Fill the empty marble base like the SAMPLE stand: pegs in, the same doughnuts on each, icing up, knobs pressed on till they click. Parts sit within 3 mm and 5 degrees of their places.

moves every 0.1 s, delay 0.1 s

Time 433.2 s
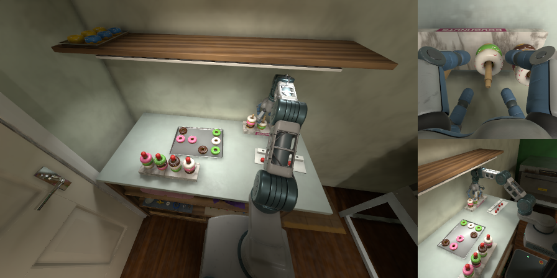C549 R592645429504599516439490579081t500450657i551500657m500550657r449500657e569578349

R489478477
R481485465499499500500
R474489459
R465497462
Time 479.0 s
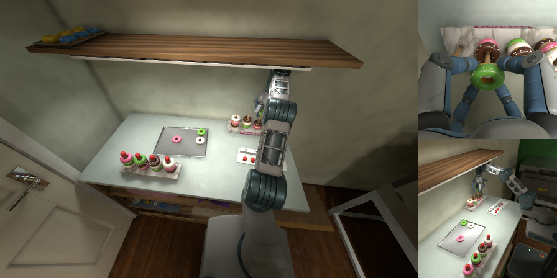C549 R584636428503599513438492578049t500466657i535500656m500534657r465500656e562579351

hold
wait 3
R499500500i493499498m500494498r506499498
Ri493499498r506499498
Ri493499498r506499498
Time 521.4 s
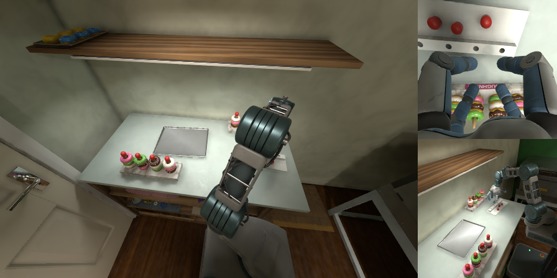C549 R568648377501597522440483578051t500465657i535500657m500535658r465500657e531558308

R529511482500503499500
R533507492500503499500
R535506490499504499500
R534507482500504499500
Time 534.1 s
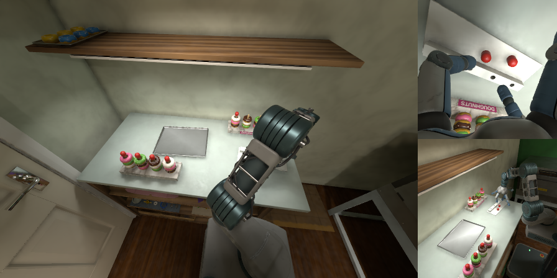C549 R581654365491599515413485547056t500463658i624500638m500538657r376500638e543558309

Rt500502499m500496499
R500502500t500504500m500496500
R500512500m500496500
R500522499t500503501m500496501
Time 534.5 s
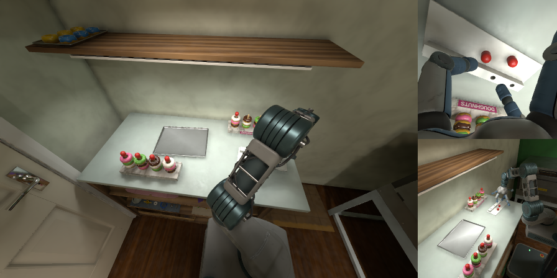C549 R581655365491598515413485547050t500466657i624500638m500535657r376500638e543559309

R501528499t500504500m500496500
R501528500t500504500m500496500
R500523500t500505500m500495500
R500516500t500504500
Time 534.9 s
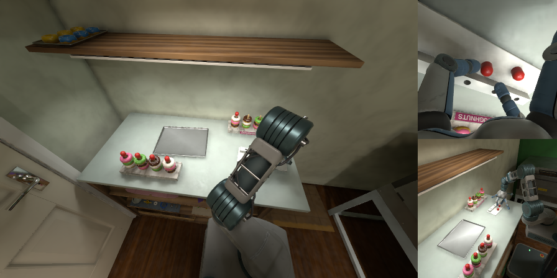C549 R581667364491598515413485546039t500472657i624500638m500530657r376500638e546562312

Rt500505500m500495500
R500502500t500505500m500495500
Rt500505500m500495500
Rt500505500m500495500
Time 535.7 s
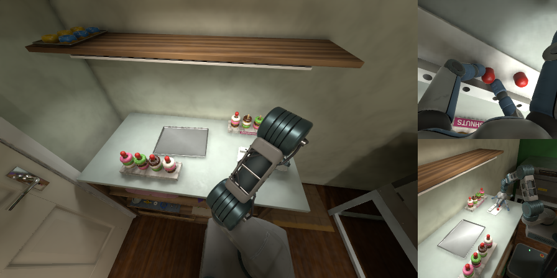C549 R581670364491599515413485547019t500482658i624500638m500521658r376500638e547563313

R500496500t500508495i495500505m500487493r505500504
R499483501t500509495i493500506m500485492r507500506
R497469505500502500500i493500506r507500506
R493459512500508500500i493500505m500486493r507500505
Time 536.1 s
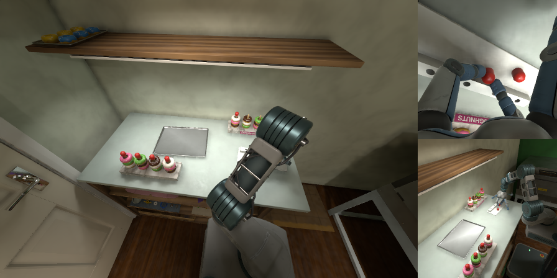C549 R581665365491598515413485547017t500483656i619500643m500520657r381500643e546562312

R489457521499514500500i493500505r507500505
R485462532499516500500t500508497i493500505r507500505
R484470540500516500500i493500505r507500505
R486476545500515500500i493500505r507500505
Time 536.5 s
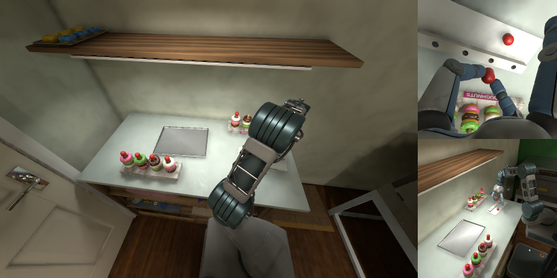C549 R576648376495599515424486563017t500483656i611500649m500520657r389500649e540558311

R486480548500515500500
R486481549500515500500
R486482549501514500500t500508496i502500499r499500499e501514529
R489486547501512500500
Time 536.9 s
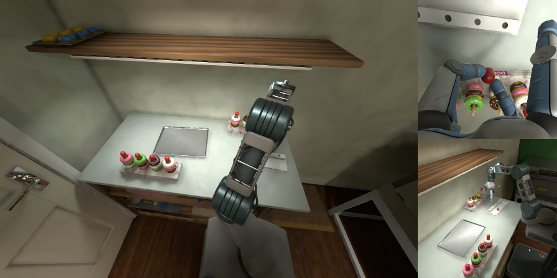C549 R570639396499599515440487579017t500483657i605500653m500520657r395500653e539561321

R490491547501511500500i503500498
R494495546501509500500r502500501
R496497544501507501500i502500499r504500502
R498496539502506501500
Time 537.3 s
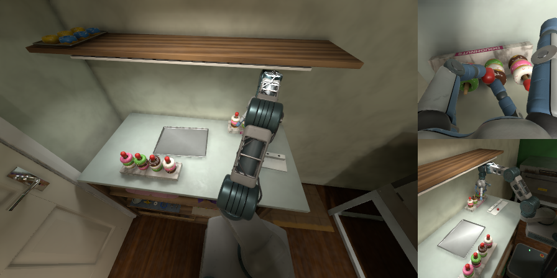C549 R566636416501599516453487587017t500483657i608500651m500520657r395500652e542569335

R499494533502505500500r504500502
R499491526501503500500
R499491519r504500502
R501495510501501500500
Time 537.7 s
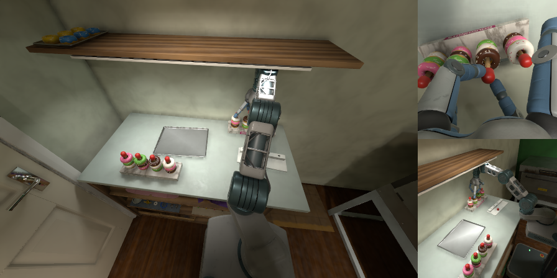C549 R565633429502599516459486590017t500483657i609500650m500520657r399500654e548577348

R500498502
hold
hold
hold
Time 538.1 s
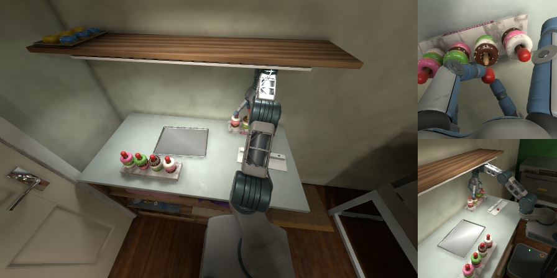C549 R565632430502599517459485590017t500483657i609500650m500520657r401500655e549579350

R500506501
R501512501
R501513500
R501509500
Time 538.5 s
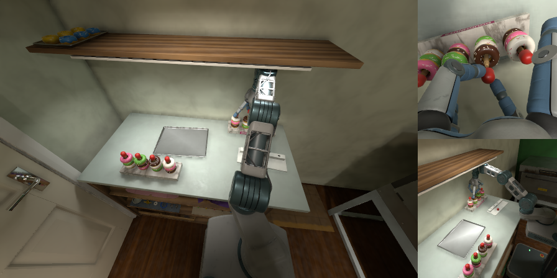C549 R565635430502599517459485590017t500483657i609500650m500520657r401500655e548579350

R500506500
R501506500
hold
hold
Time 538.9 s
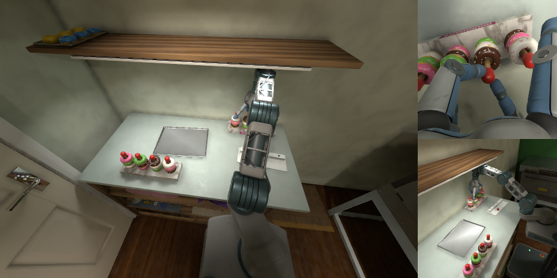C549 R566638430502599517459485590017t500483657i609500650m500520657r401500655e548580350

hold
R499503499
R499506499
R500507499
R501509500
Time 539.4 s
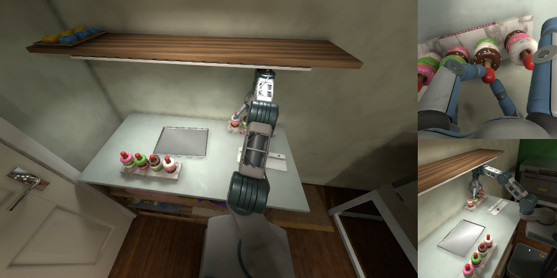C549 R565639430502598518459485590017t500484656i609500650m500520657r401500655e547580349

hold
R500501500
hold
hold
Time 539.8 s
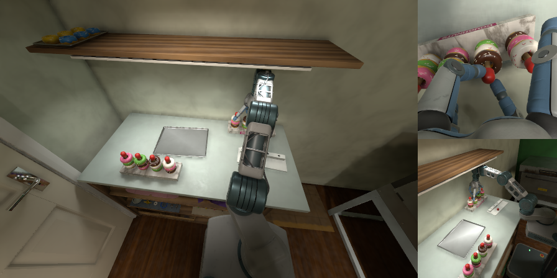C549 R566641430502598517459485590017t500484656i609500650m500520657r401500655e547580349

R500501500t500505498m500489495r501500500
Rt500502499m500496498
Rt500499500m500501500r499500500
R500499500t500497500m500503500r499500500
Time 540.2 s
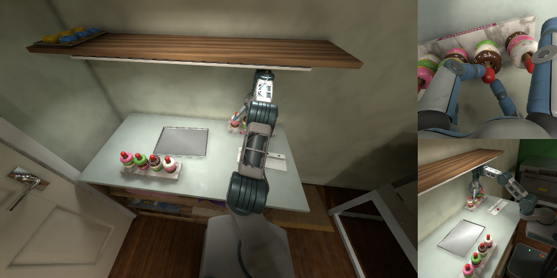C549 R566641430502598517459485590019t500483657i609500650m500520657r402500656e547580349

R500490499t500495500m500505500
R500481495t500483500i507500495m500515500r488500493
R500484480t500486500i511500492m500512500r482500488e492486483
R500493464r482500488
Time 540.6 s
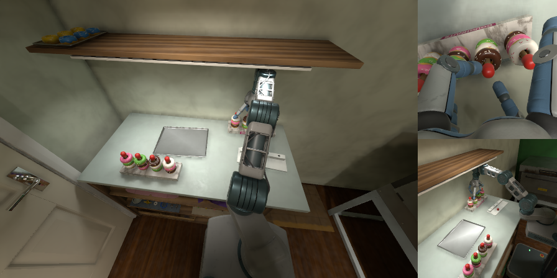C549 R566637428502598517459485590040t500471657i612500648m500530657r395500652e547579348

R498498455i509500493m500502500r486500490
R499499453t500499501r491500493
R500500455499500500500i504500496
R500500458r497500497
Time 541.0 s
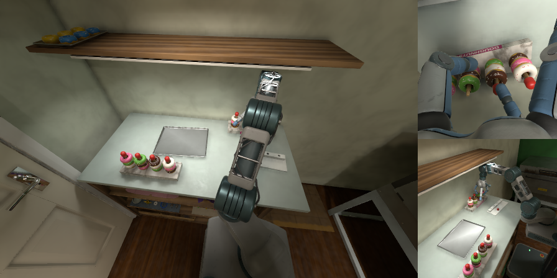C549 R565636410502598518459484590050t500466657i622500640m500534657r378500640e539568333

R500500466
R500500476i501500499
R500500488
hold
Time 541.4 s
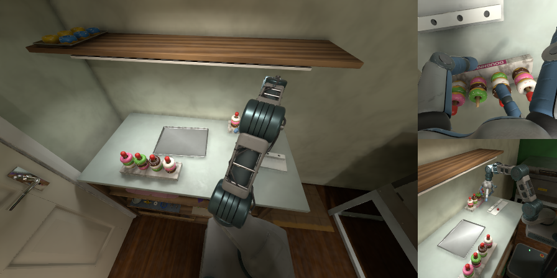C549 R565636397502598518459485590050t500465658i624500638m500534657r376500638e535561321

hold
hold
R500500500t500497501i499500501m500503502r501500501
Rt500483504i492500507m500517505r508500507
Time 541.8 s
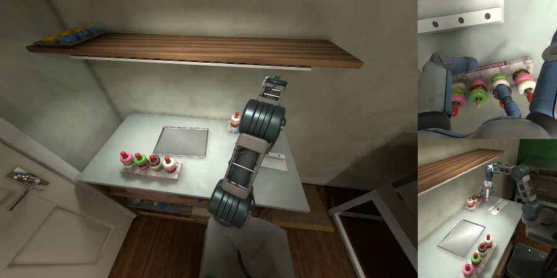C549 R565636397502599517459485590050t500465658i624500638m500535657r376500638e535561321

Rt500465505i481500514m500538505r519500514
Rt500455500i474500516m500550499r526500516
Rt500460495i477500512m500542495r523500512
Ri486500507
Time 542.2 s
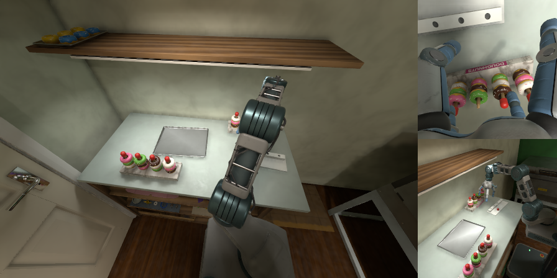C549 R565636397502599517459485590134t500423662i603500653m500576662r397500653e535561321

Rr506500503
Rt500497499
hold
R500504493500499500500t500512500i488500500m500488500r512500500
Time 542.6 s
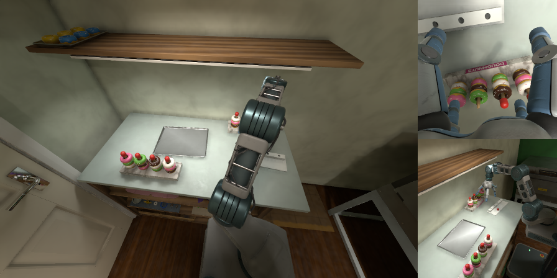C549 R565636397502599517459485590160t500407657i594500658m500593657r406500657e535561321

R499511480500498499500i488500500
R499518466500496498500t500511500i490500500m500489500r511500500
R499523456500495498500t500511499i490500499m500489499r510500499
R500526451500495498500t500511500i490500500m500489500r511500500
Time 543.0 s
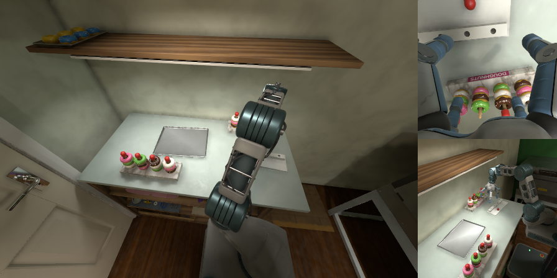C549 R565641386503598517455486588140t500421658i581500658m500580658r419500658e532559315

R500528450500495498500t500511500i490500500m500489500r511500500
R499525456500495498500t500512500i489500500m500488500r512500500
R499520467500496498500t500512500i490500500m500489500r511500500e493499481
R499513479t500512500i490500500m500489500r511500500
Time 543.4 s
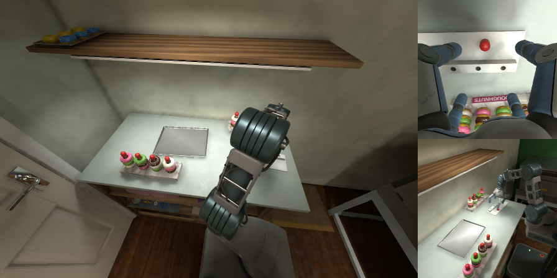C549 R565653367504598519448486584110t500436658i568500658m500566658r433500658e527555303

Rt500512500i489500500m500488500r511500500
R500502498499500500500t500512500i489500500m500488500r512500500
Rt500512500i489500500m500488500r512500500
R500500500t500512500i488500500m500488500r512500500
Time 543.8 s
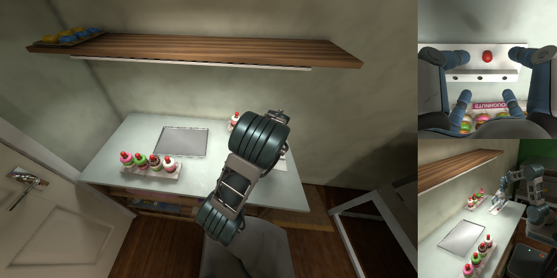C549 R565655363504598519447487584081t500452658i556500658m500552658r446500658e526555299

Rt500511500i488500500m500488500r513500500
Rt500505500i487500500m500488500r513500500
Rt500504500i488500500m500494500r506500500
Ri493500500m500496500r505500500
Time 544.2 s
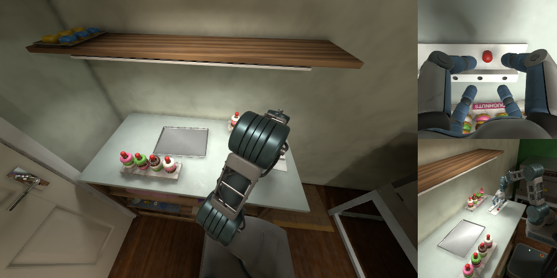C549 R565655363504598518447487584056t500463658i541500658m500538658r461500658e526555300

Rt500502499i497500499m500497499r504500499
Rt500501500i498500500m500498500r503500500
Ri498500500m500499500
Ri499500500
hold
Rt500503500i497500500m500497500r503500500
R500507500t500505500i494500500m500495500r506500500
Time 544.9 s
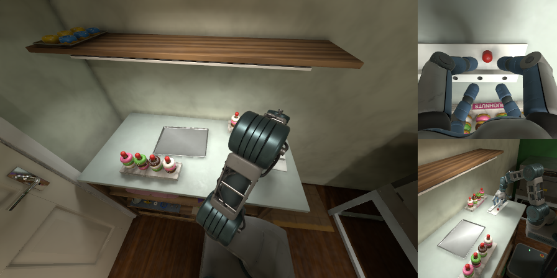C549 R565655363504598518447487584050t500466658i535500658m500535658r465500658e526555300

R500517500t500505500m500495500r506500500
R500525500t500505500i494500500m500495500r506500500
R501529500t500505500i494500500m500495500r506500500
R500527500t500505500i494500500m500495500r506500500
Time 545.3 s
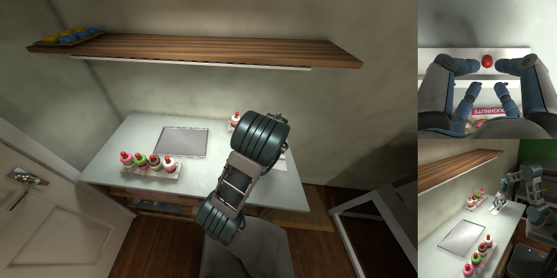C549 R565661363504598518447487584039t500471658i529500658m500530658r471500658e528557302

R500520500t500505500i494500500m500495500r506500500
R500511500t500505500i494500500m500495500r506500500
R500504500t500505500i494500500m500495500r506500500
Rt500505500i494500500m500495500r506500500
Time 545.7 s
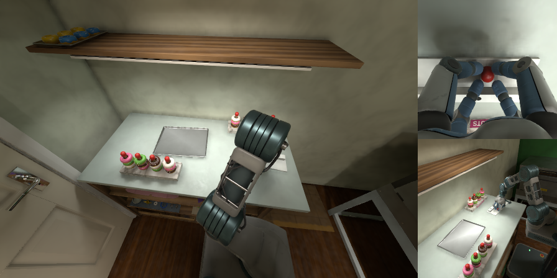C549 R565670363504598518447487584028t500477658i523500658m500525658r478500658e531559306

Rt500506500i499500500m500495500r501500500
Rt500500499m500495500r501500499
Rt500503498i495500497m500497498r506500497
Rt500507497i488500495m500492496r512500495
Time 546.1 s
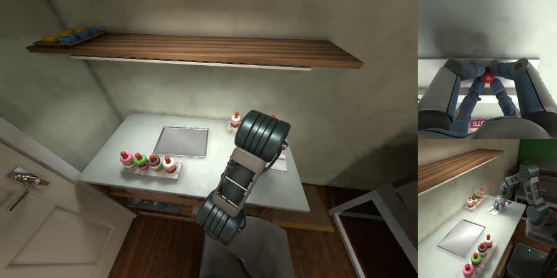C549 R565670363504598518447487584020t500481658i520500659m500520658r480500659e531559306

Rt500511495i483500492m500487493r517500492
Rt500511494i482500491m500485492r518500491
R500491500t500511495i483500492m500485492
R500478500
